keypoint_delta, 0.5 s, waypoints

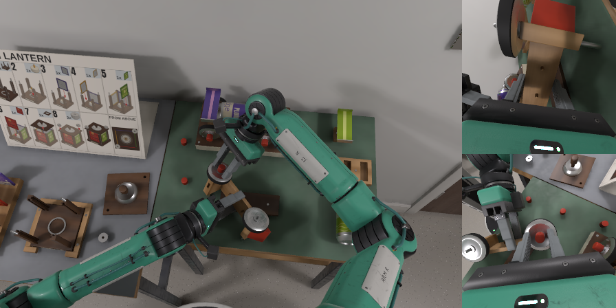R -61 922 388, -50 78 -37, -56 4 83, 32. L -31 991 321, 74 42 53, -34 91 -25, 51. Camera 1046, -4 91 42, 100 4 0

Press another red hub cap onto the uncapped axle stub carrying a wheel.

R512454517499505508510511515 L499495500504490503498508497
